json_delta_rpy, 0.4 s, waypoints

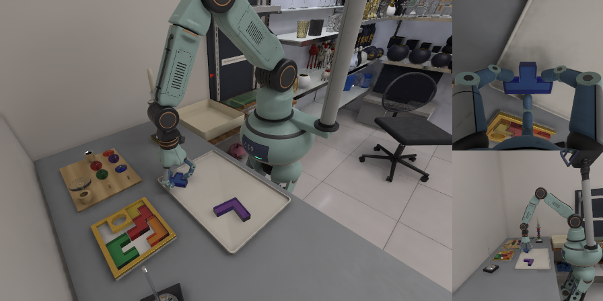R 442 -53 16, -1 0 -100, -7 100 0, 49, tips 0 -33 134, 28 16 134, -28 16 133. Base. Camera 696 496 542, -55 -61 -57, -74 68 -2

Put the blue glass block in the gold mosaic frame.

{"arm": {"position": {"x": 0.1, "y": 0.0, "z": 0.1}, "grip": 0.27, "thumb": {"thumb_x": 0.0, "thumb_y": 5.0, "thumb_z": -1.0}, "index": {"index_x": -5.6, "index_y": -3.1, "index_z": -0.8}, "middle": {"middle_x": 5.7, "middle_y": -3.1, "middle_z": -0.8}}, "base": {"forward": 0.0, "left": 0.1, "turn_left": 0.0}}
